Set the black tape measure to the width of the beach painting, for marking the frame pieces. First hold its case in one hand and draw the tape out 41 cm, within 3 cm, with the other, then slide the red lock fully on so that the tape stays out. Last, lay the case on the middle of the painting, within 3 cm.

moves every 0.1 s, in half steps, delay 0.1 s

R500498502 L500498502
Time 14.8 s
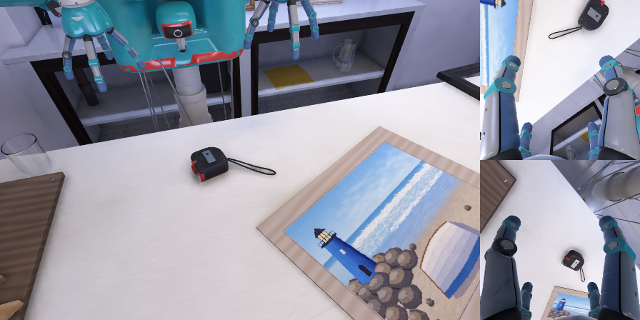C545 R432564387500600500597500523126t500427623i572500623m500572623r428500623e361523392 L524555394500600500402500478126t500573623i573500623m500427623r427500623e575514445

Ri502500499r498500499
Ri509500496r491500496
Ri512500494r488500494
Ri520500488r480500488
hold
Ri512500491r488500491
hold
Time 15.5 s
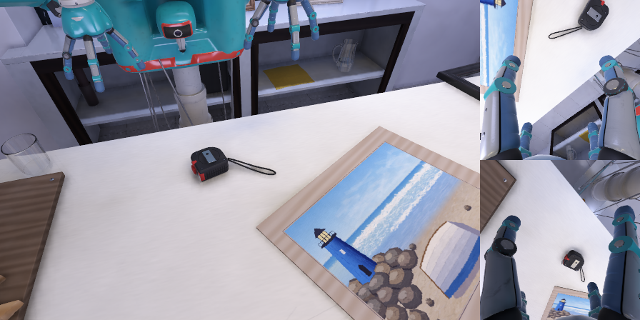C545 R432564387500600500597500523126t500427623i591500613m500572623r409500613e361523392 L524555394500600500402500478126t500573623i573500623m500427623r427500623e575514445

hold
R500498502t500501500m500499500 L498498502t500499500i499500500m500501500r501500500
R500506500501500494500t500509500m500491500 L488510498t500495500i495500500m500505500r505500500
R503516496502502486500t500512500m500488500 L475528494500498500500
R506532489504504474500t500511500m500489500 L456552486500496500500t500496500i497500500m500503500r503500500
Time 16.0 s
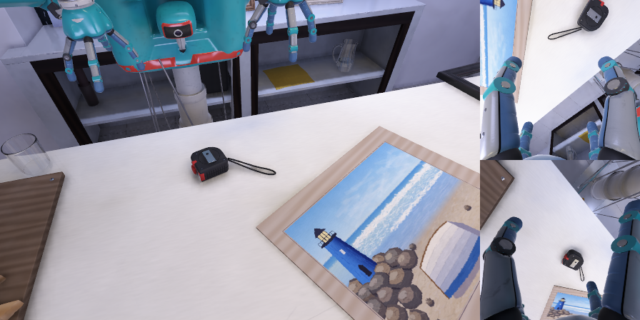C545 R433565387503600501597497522121t500432624i595500610m500567624r405500610e360524392 L522557394499600500403499478126t500570623i570500623m500430623r430500623e574514445

R507544485506506467500t500508499m500490499 L441568479500494500500t500492502i488500503m500512503r512500503
R507550485507506463500t500506500m500489500 L433578478500492498500t500499500i499500500m500501500r501500500
R509550485505506460500t500505500m500489500 L431580478498492498500t500495501i490500502m500510502r510500502
R511550486505506460500t500506500m500488500 L431580478498494500500t500503499i504500499m500496499r496500499
R511550486507504461500t500507500m500489500 L431580478498494502500i504500498m500496498r496500498
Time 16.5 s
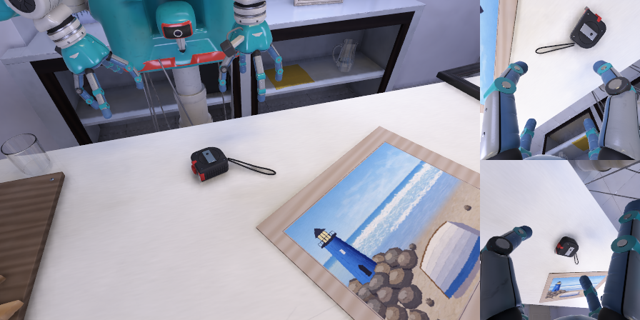C545 R436578382534594505592465516092t500445623i595500610m500551623r405500610e349536396 L506577388501600500404501472112t500564624i562500625m500439625r438500625e565522433

R509552483507504461500t500508500m500489500 L431580478498492502500
R509552483507506461500t500508500m500488500 L433582478500492500500i503500499m500497499r497500499
R509550483505506462500t500508500m500488500 L437582479500494500500
R509548485504506464500t500507500m500488500 L442580482498496500500
R508538489505504470500t500511500m500487500 L460564487498496500500
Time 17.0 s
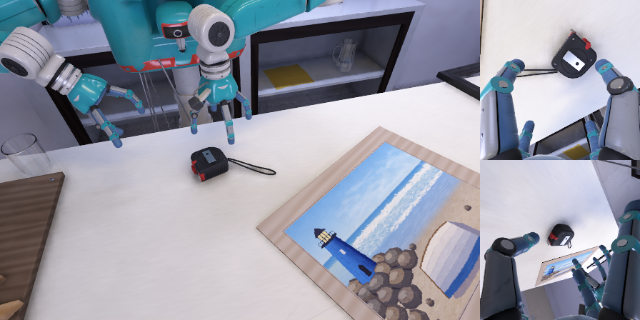C545 R439592377565576507575435510064t500456623i595500610m500534624r405500610e339553402 L488599382500600500406500466121t500567623i567500623m500433623r433500623e549535423

R505524495503502480500t500512500m500487500e494532513 L475544494
R504510499502502490500t500512500m500489500e497510506 L490520498
Rt500513500m500494500
R500498502t500513500m500496500
Rt500503499m500493498 L500498502
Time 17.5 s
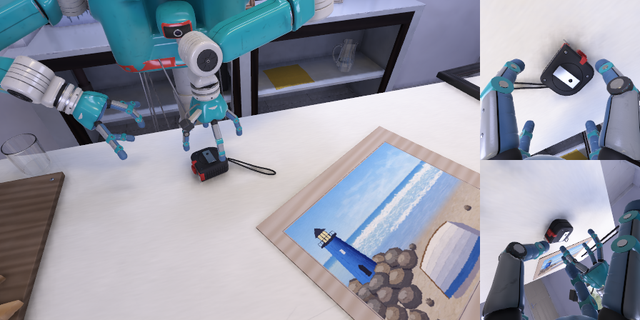C545 R440597376574567508566426507032t500474623i595500610m500520624r405500610e336560406 L484608380500600500407500465121t500567623i567500623m500433623r433500623e543541420

Rt500511495i499500501m500481491r501500501
Rt500502499i501500499m500497498r499500499
R500494502t500510497i499500500m500490495r501500500 L500494502
R499494504t500498502i502500498m500510504r498500498 L499494504
Rt500499500i502500498m500502501r498500498
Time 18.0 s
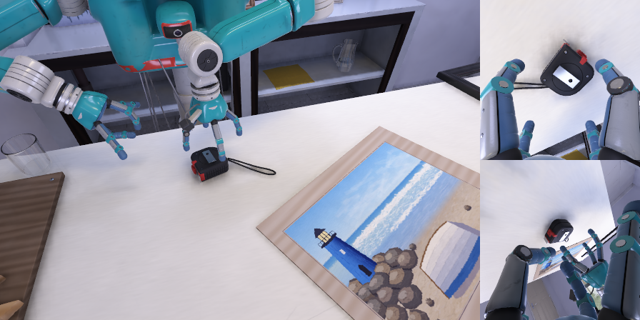C545 R440596376574567508567426507010t500485621i594500611m500508619r406500611e336560406 L484608380500600500406500465121t500567623i567500623m500433623r433500623e543541420

Rt500497503i502500498m500509504r498500498 L500496502
Ri503500497r497500497
Rt500500501
L495502503
R500496502 L489512504
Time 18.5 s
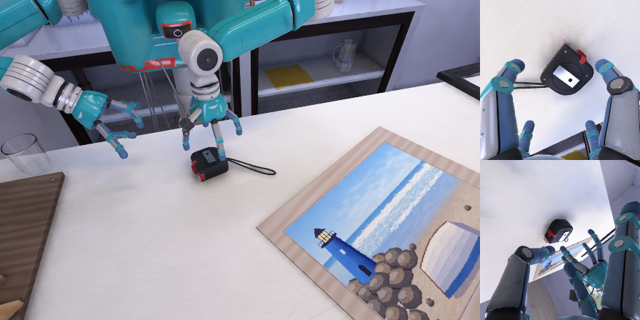C545 R440596376574567508567426507021t500482623i593500611m500517623r407500611e336560406 L484608380500600500406500465121t500567623i567500623m500433623r433500623e543541420

L485526505
L481540507
L483546505
L491548505
L497544504t500494500i495500500m500505500r505500500
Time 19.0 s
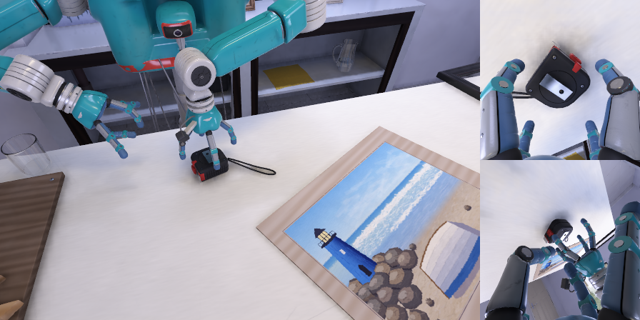C545 R440596376574567508567426507021t500482623i593500611m500517623r407500611e336560406 L479617381500600500407500465121t500567623i567500623m500433623r433500623e539546419

L500540502
L500528502
Li496500500m500504500r504500500
Lt500499500i496500500m500504500r504500500
Lt500499500i496500500m500504500r504500500
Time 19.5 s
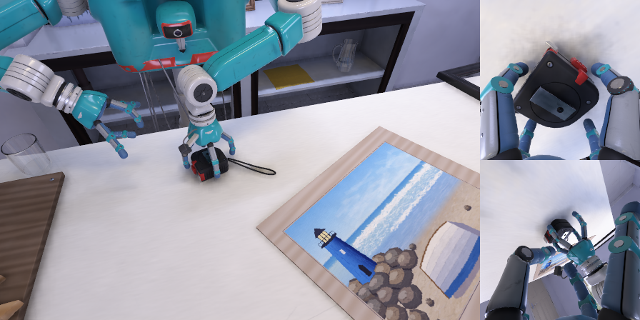C545 R440596376574567508567426507021t500482623i593500611m500517623r407500611e336560406 L479625381500600500407500464108t500561623i560500623m500440623r440500623e538552420

Lt500497500i496500500m500504500r504500500
Lt500497500i496500500m500504500r504500500
Lt500497500i496500500m500504500r504500500
Lt500497500i496500500m500504500r504500500
Lt500497500i501500500m500505500r505500500
Lt500497500i501500500r505500500
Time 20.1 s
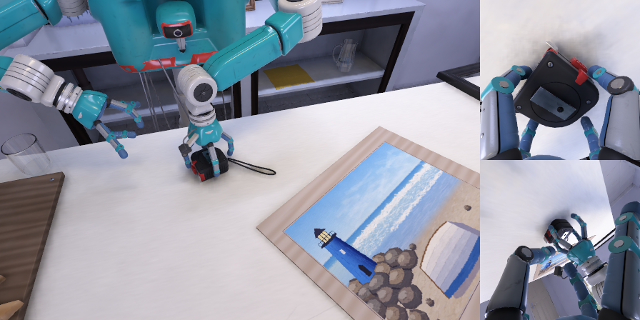C545 R440596376574567508567426507021t500482623i593500611m500517623r407500611e336560406 L479625381500600500407500464097t500556623i556500623m500446623r446500623e538551420

Lt500497500m500505500r505500500
Lt500496500m500505500r505500500
Lt500498500m500505500r505500500
Lt500501500m500505500r505500500
Lt500502500m500505500r505500500
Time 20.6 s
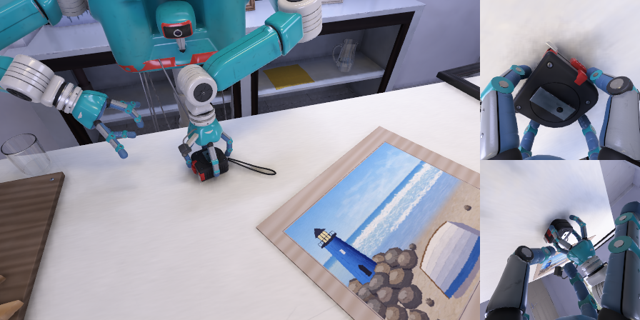C545 R440596376574567508567426507021t500482623i593500611m500517623r407500611e336560406 L479625381500600500407500464088t500553623i557500623m500453623r453500623e538551420

Lm500505500r505500500
Lm500505500r505500500
Lm500505500r505500500
Lm500505500r505500500
Lm500501500r505500500
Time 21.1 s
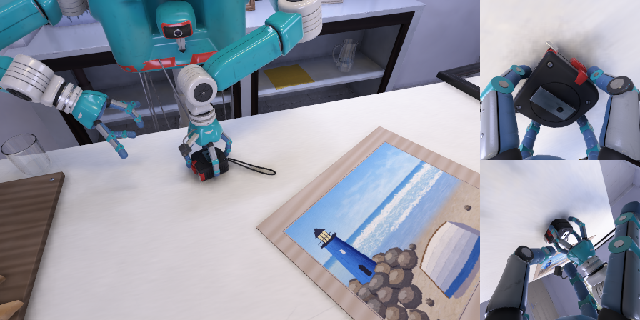C545 R440596376574567508567426507021t500482623i593500611m500517623r407500611e336560406 L479625381500600500407500464084t500555623i557500623m500459623r460500623e538551420

Lr505500500
Lm500499500r505500500
Lr505500500
Lr505500500
Lr505500500
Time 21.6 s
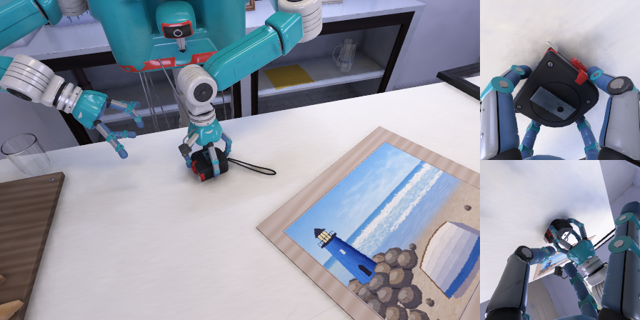C545 R440596376574567508567426507021t500482623i593500611m500517623r407500611e336560406 L479625381500600500407500464084t500555623i557500623m500458623r467500624e538551420

Lt500490500i491500501m500509499r509500498
Lt500476498i471500498m500527493r525500490
Lt500465493i454500491m500541483r538500479
R502498500 L502496500t500464491i450500487m500543479r541500475
R512500500 L508488501500502500500
R527502499 L518478501500506500500r539500476
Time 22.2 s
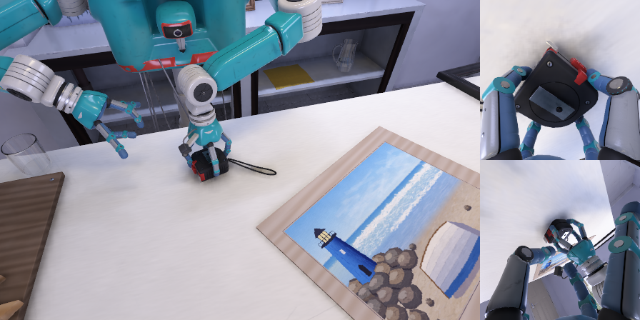C545 R441596376574567508567426507021t500482623i593500611m500517623r407500611e336560406 L480625381500600500406500465077t500551623i555500623m500461623r470500623e538551420

R548506494 L530464501500510502500
R562510493 L542458503500514502500
R570512492 L552466503500518500500
R570512492 L558478504500520500500
R568512492 L560486502500522500500
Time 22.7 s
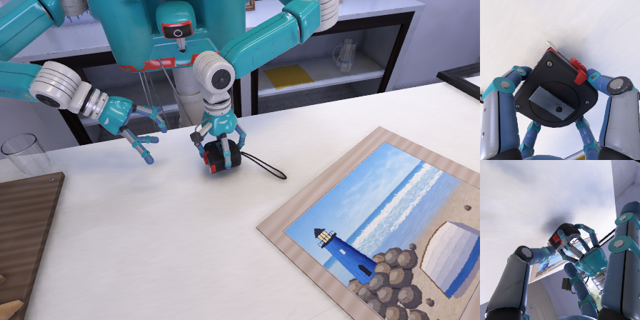C545 R455599374574567508567426507021t500482623i593500611m500517623r407500611e347564399 L490618381500600500403500477077t500551623i555500623m500461623r470500623e547547422

R571510490 L562490503500522500500
R571510490 L562492505500522500500
R568512492 L562492505500522500500
R568512492e564504483 L562494503500522500500e539488521
R570510492498500500500 L564494503500522498500
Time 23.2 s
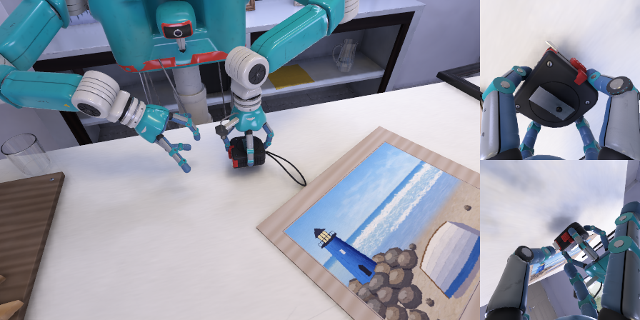C545 R474604371574567508567426507021t500482623i593500611m500517623r407500611e365568393 L507617382499600500400499497077t500551623i555500623m500461623r470500623e560545427

R571510490 L562494503500522500500
R571512490 L562494503500522500500
R568512492 L562496503500522500500
R568512492 L560496504500520500500
R566514491 L550494503500518500500
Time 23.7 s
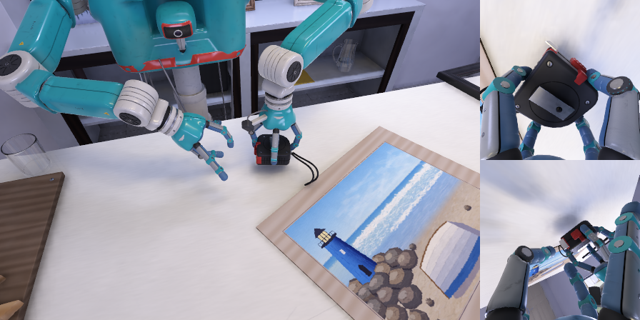C545 R494608368574567508567426507021t500482623i593500611m500517623r407500611e384570390 L524617382500600500402500518077t500551623i555500623m500461623r470500623e570543434

R562518493 L538494503498514500500
R556522495 L522494502
R549520496 L506496503500502500500i451499487r539499477
R537516498
R522510500 L498496502i451499487r539499477
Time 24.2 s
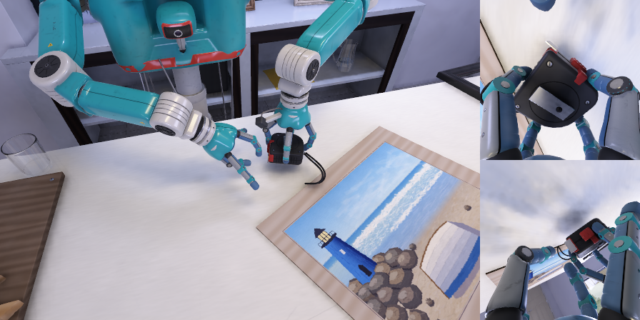C545 R509613366574567508567426507021t500482623i593500611m500517623r407500611e403572393 L531617382500600500403500526077t500551623i555500623m500461623r470500623e574543438

R510502500 Li451499487r539499477
R502498500 Li451499487r539499477
Li451499487r539499477
Li451498487r539499478
R500498502 L500494502i451498487r539499478
R504500503 Li451498487r539499478
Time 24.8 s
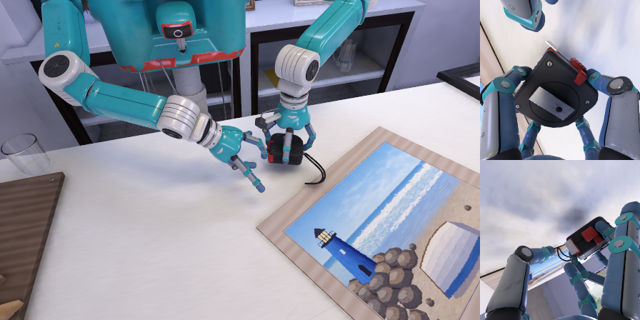C545 R511615366574567508567426507021t500482623i593500611m500517623r407500611e407572394 L531617382500600500403500526077t500551623i555500623m500461623r470500623e574543437

R510506504500502500500 Li451498487r539499478
R518512503500504500500 Li451498487r539499478
R524516504 Li451498487r539498478
R523516508498502498500 Li451498487r539498478
R516512511 Li451498487r539498478
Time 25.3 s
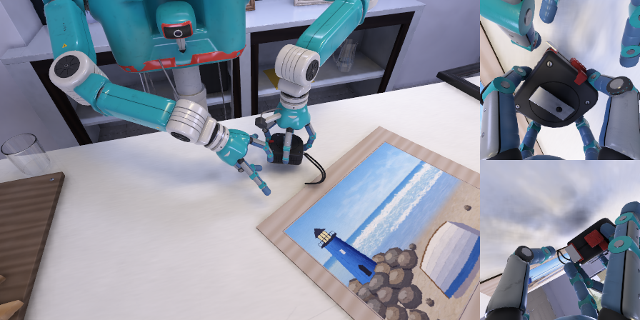C545 R515618366574567507567426506021t500482623i593500611m500517623r407500611e411573396 L531617382500600500403500526077t500551623i555500623m500461623r470500623e574543437

R508508514500502500500 Li451498487r539498478
R502502514 Li451498487r539498478
R494500513 Li451498487r539498478
R486498508e481496493 Li452498487r539498478
R478498508 Li452498487r539498478
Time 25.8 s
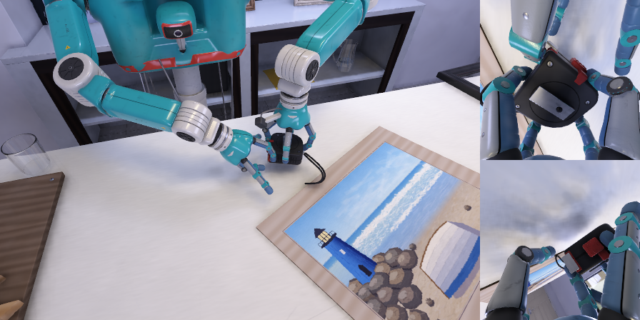C545 R516620369574567505566425505022t500482623i593500611m500518623r407500611e412575397 L531617382500600500404500526077t500551623i554500623m500461623r470500623e574543438

R474496510 Li452498487r539498478
R467498513 Li452498487r539498478
R461496514500500502500 Li452498487r539498478
R451498516500504510500 L500496500i452498487r539498478
R440498518501510518500m500497498 L500498500i452498487r539498478
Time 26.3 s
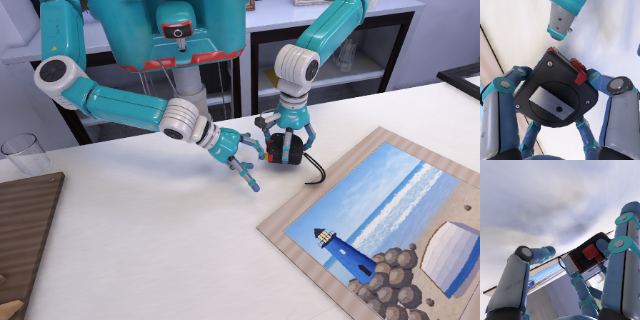C545 R508620371573568505568426505024t500482623i593500611m500520624r407500611e403575395 L531617382500600500404500527077t500551623i554500623m500461623r470500623e574543437

R432496519502514525500m500496498 L502500500i452497487r539498478
R428498520501516531500 L502500500i452497487r539498478
R425498521502518533500m500495498 L502500500i452497487r539498478
R423498521502518533500t500504500i503500497m500497499r497500497e466460486 L502502500i452497487r539498478
R424498519501516531500m500498499e468462488 L502502500i452497487r539498478
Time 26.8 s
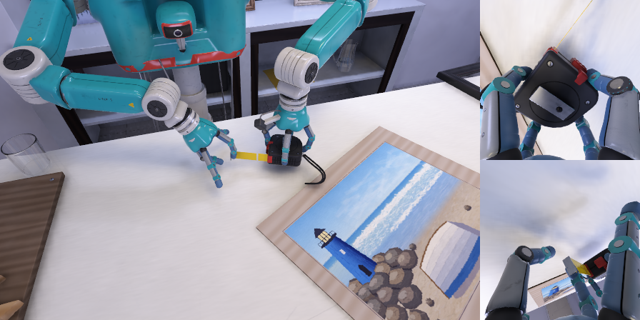C545 R489621375554584496584446492024t500482623i593500611m500520624r407500611e390567390 L531618382500600500404500527077t500551623i554500623m500461623r470500623e574543437

R422498519501514527500t500504500e463468491 L502502500i452497487r539498478
R415502520502508514500t500504500 L502502500i452497487r539498478
R407504520t500504500m500497499 L502502500i452497487r538498478
R401506521t500504500 L500502500i452497487r538498478
R403504520t500504500 L500502500i452497487r538497478
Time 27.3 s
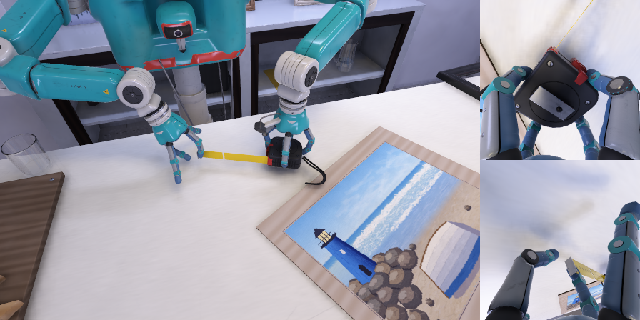C545 R466622379541591492590459485021t500489623i593500612m500524625r407500612e376561389 L531620382500600500404500527077t500551623i555500623m500461623r470500623e573545437

R405504520t500504500 L504504503i452497487r538497479
R405504520t500504500 L504504503i452497487r538497479
R403506520t500505500 L502504500i452497487r538497479
R403506520 L502504500i452497487r538497479
R405504520t500506496i503500498m500482493r497500498 L502504500i452497487r538497479
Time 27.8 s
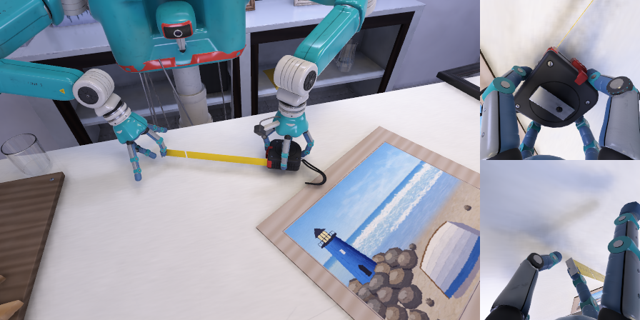C545 R441624384541591493590459485017t500495623i593500612m500525625r407500612e351559396 L530622382500600500404500527077t500551623i555500623m500461623r470500623e573546437

R405504520t500514488i501500500m500468482r499500500e420468549 L504504501i452497487r538497479
R405506520t500521480i498500502m500458469r502500502e430464551 L504504501i452497487r538497479
R412506517i494500504m500465471r506500504 L504502501i452497487r538497479
R431504514t500514488i494500505m500469475r506500505 L504500503i452497487r538497479
R454500508t500513489i495500504r505500504 L504500501i452497487r538497479
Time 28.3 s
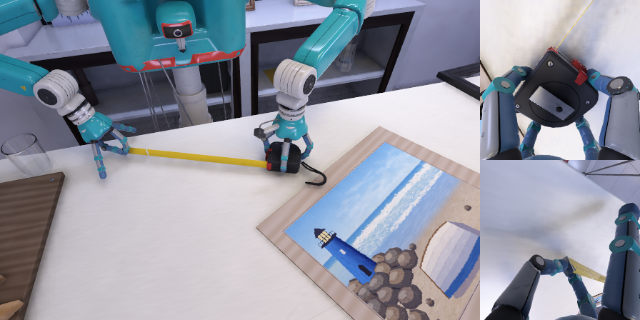C545 R416626388541591493590459485000t500505615i590500614m500512620r410500614e331551409 L530624382500600500404500528077t500551623i555500623m500461623r470500623e573547437

R479498504i494500504r506500504 L504498501i452497487r538497479
Ri496500503r504500503 Li452497487r538497479
Rm500469474 Li452496487r538497479
Ri498500501r502500501 Li452496487r538497479
Rt500514488i500500499r500500499 L504498501t500468495i453498488m500539485r536498481
Lt500475498i471497499m500530491r522497494
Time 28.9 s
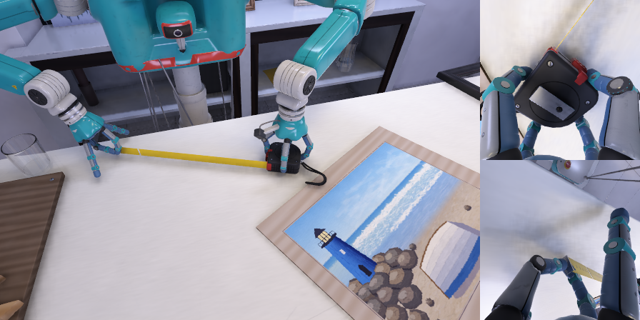C545 R412627389540591493590459485000t500504616i584500618m500512620r416500618e327549413 L530625382500600500404500528077t500551623i555500623m500461623r470500623e573547437

Ri498500501r502500501 Lt500493503i497498502m500509502r489498505
Ri494500503r506500503 Lt500511503i522499497m500482504r454499498
Lt500518500i536500488m500472500r442500489
Lt500518498m500468497
Ri496500502r504500502 Lt500511498i522500488
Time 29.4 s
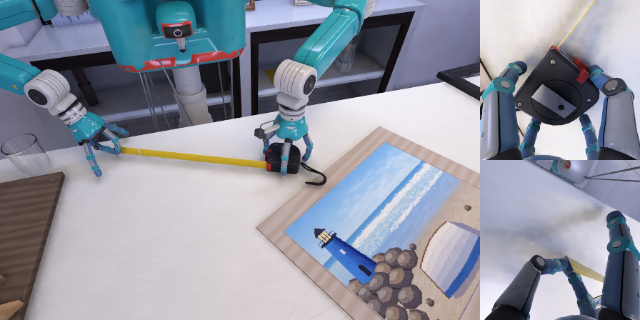C545 R412627389540591493590459485000t500504616i579500620m500512620r421500620e327549413 L531625382500600500404500527099t500561626i571500622m500449627r435500625e573547437

Rt500513488m500470474 Lt500505499i512500492r489500493
Rt500512488m500471474 Lt500502500r492500494
Rt500513488m500470474 Lt500502499i504500497r493500495
L500498502t500500499r495500496
Lt500498500
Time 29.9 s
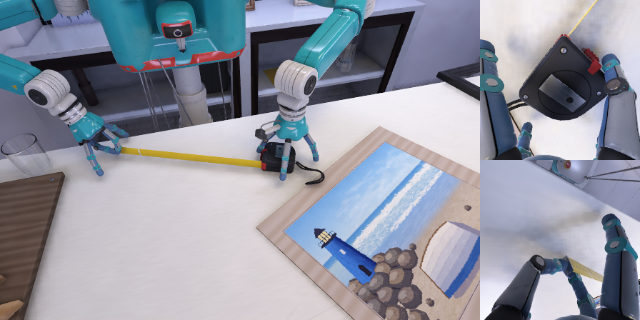C545 R412627389540591493590459485000t500504616i575500622m500512620r425500622e327549413 L531625382500600500403500526126t500576622i595500609m500427623r407500611e573547437

Lt500496501
Lt500495502m500503500r499500499
L500496500500504500500m500505500
L499496496500510500500m500505500
L497496491498518498500m500505500
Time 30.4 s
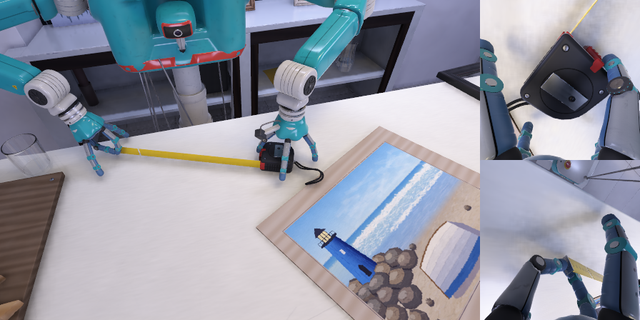C545 R412627389540591493590459485000t500504616i575500622m500512620r425500622e327549413 L531625382500600500404500527126t500575622i596500609m500430623r406500610e573547437

Rt500513489m500469473 L494496487499524496500m500505500
L493496484499526496500m500505500
L493496484498528498500m500504500
L493496484498528498500m500504500
L491496484498528498500m500504500
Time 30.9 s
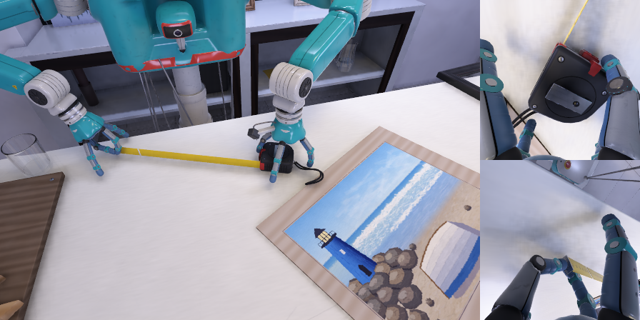C545 R412627389540591493590459485000t500504616i575500622m500512620r425500622e327549413 L529625379502600499411502546123t500574622i596500609m500438623r405500610e570547434

L490498486498528498500m500504500
L490496488498528498500m500504500
L488496488498530498500m500504500
L488496488498530498500m500504500
L486496489496530497500m500504500
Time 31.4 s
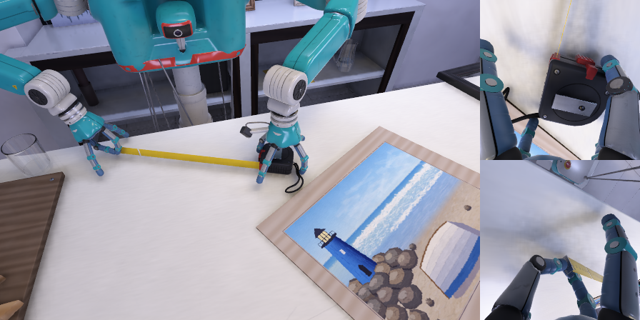C545 R412627389540591493590459485000t500504616i575500622m500512620r425500622e327549413 L526624375503600497426504567117t500574622i596500609m500444623r405500610e566548431

L486498489496530497500m500504500
L485498491498530500500m500504500
L485498491498530500500m500505500
L485496491496530499500
L485496493496530499500m500505500
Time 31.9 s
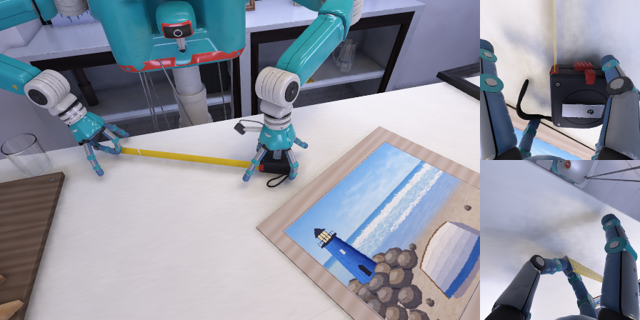C545 R412627389540591493590459485000t500504616i575500622m500512620r425500622e327549413 L522624372504600494446507584112t500574622i596500609m500449623r405500610e563548429

L485498495498528498500m500505500
L485498495498528498500m500505500
L485498495496528499500m500505500
L487498496496526499500m500505500
L490498498498518500500m500505500
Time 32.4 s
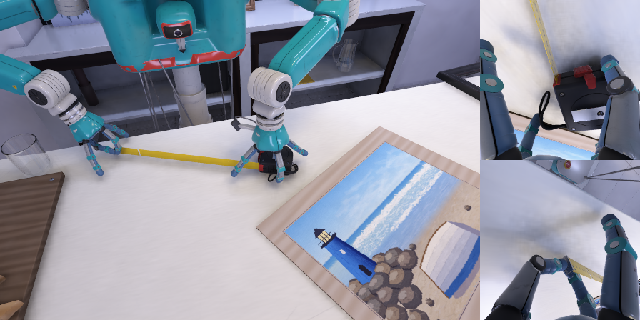C545 R412627389540591493590459485000t500504616i575500622m500512620r425500622e327549413 L518624370503600491470509595106t500574622i596500609m500455623r405500610e561548428

Lm500505500
Lm500505500
Lm500505500
Lm500505500
Lm500505500
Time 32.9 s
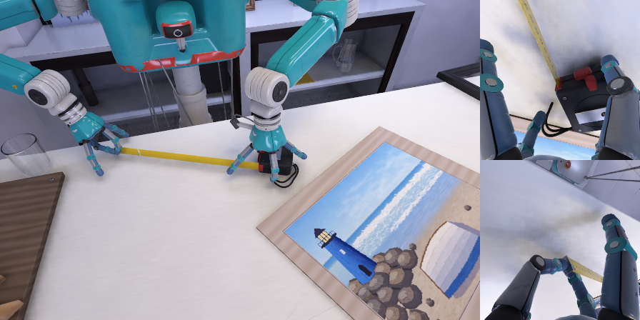C545 R412627389540591493590459485000t500504616i575500622m500512620r425500622e327549413 L517624370503599490478510597099t500574622i596500609m500461623r405500610e560548428

Lm500505500
Lm500505500
Lm500506500
Lm500506500
Lm500506500
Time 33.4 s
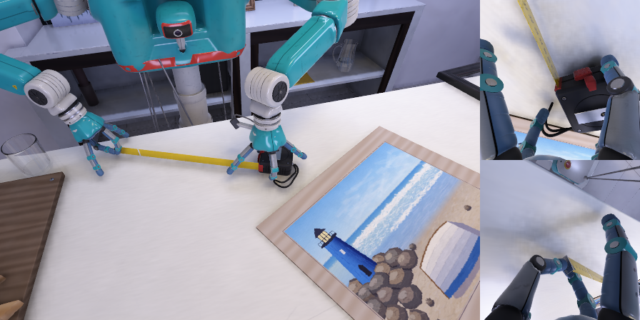C545 R412627389540591493590459485000t500504616i575500622m500512620r425500622e327549413 L517624370503599490478510597093t500574622i596500609m500468623r405500610e560548428

Lm500506500
Lm500506500
Lm500506500
Lm500506500
Lm500506500
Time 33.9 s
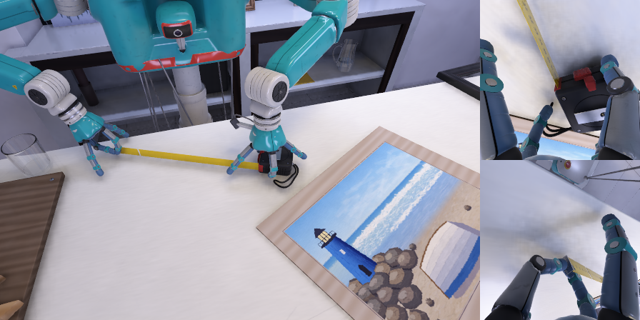C545 R412627389540591493590459485000t500504616i575500622m500512620r425500622e327549413 L517624370503599490478510597084t500574622i596500609m500477623r405500610e560548428

Lm500506500
Lm500506500
Lm500506499
Lm500506499
Lm500506500
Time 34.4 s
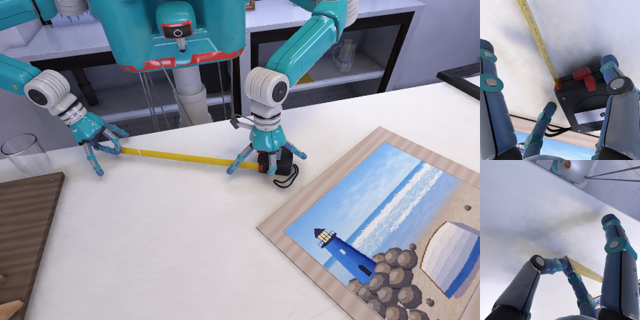C545 R412627389540591493590459485000t500504616i575500622m500512620r425500622e327549413 L517624370503599490478510597076t500574622i596500609m500485624r405500610e560548428

Lm500505500
Rt500513490m500468472 Lm500505500
Lm500506500
Lm500505500
Lt500492502m500503498
